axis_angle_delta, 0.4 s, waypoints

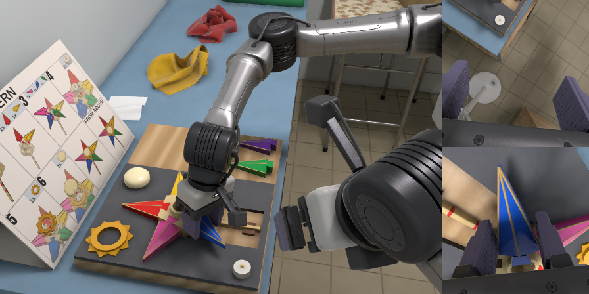R 550 57 77, 10 9 -99, 71 69 14, 43. L 391 290 349, 14 -56 -82, -97 -25 0, 94. Base. Camera 500 608 713, 2 -77 -63, -100 -3 0

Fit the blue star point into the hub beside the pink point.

right position: -0.1 -0.3 -0.5; gripper: 3.3
base: 0.0 0.0 0.0
